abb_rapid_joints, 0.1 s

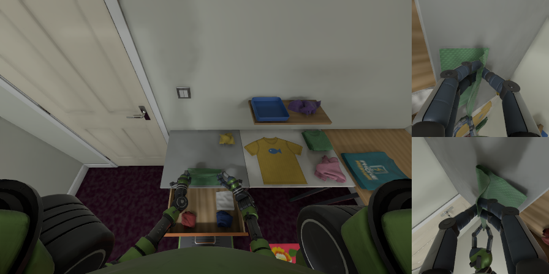R joints 0 -24 81 -39 46 -125, 412 -92 868, 62 58 -53, -65 1 -76, 0, tips 0 -6 146, 12 3 147, -12 3 147. L joints -32 -27 95 -105 -31 -57, 417 115 867, 63 -11 -77, 78 10 62, 0, tips 0 4 146, 12 -6 148, -12 -5 148. Torso joints 765. Base. Head 0 55. Camera 103 0 1760, 57 0 -82, 0 -100 0
T_ROB_R: MoveAbsJ [0.5,-24.2,81.2,-39.0,45.5,-125.4], vmax, fine, tool0;
T_ROB_R: g_MoveTo 0.0;
T_ROB_R: Set_thumb [0.0,-6.4,145.9];
T_ROB_R: Set_index [11.5,3.4,147.2];
T_ROB_R: Set_middle [-11.5,2.7,146.9];
T_ROB_L: MoveAbsJ [-31.8,-27.2,95.4,-105.4,-31.1,-57.0], vmax, fine, tool0;
T_ROB_L: g_MoveTo 0.0;
T_ROB_L: Set_thumb [0.0,4.4,146.3];
T_ROB_L: Set_index [11.5,-6.2,148.1];
T_ROB_L: Set_middle [-11.5,-5.5,148.4];
Set_torso [765.2];
Set_base [0.0,0.0,0.0];
Set_head [-0.1,55.0];

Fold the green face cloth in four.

T_ROB_R: MoveAbsJ [0.4,-24.4,81.4,-38.8,45.5,-125.5], vmax, fine, tool0;
T_ROB_R: g_MoveTo 0.2;
T_ROB_R: Set_thumb [0.0,6.0,140.0];
T_ROB_R: Set_index [11.5,-6.7,142.4];
T_ROB_R: Set_middle [-11.5,-7.1,142.4];
T_ROB_L: MoveAbsJ [-31.8,-27.3,95.3,-106.1,-31.3,-56.3], vmax, fine, tool0;
T_ROB_L: Set_thumb [0.0,-11.2,138.8];
T_ROB_L: Set_index [11.5,7.8,141.9];
T_ROB_L: Set_middle [-11.5,9.7,142.0];
Set_base [-0.1,0.0,0.0];
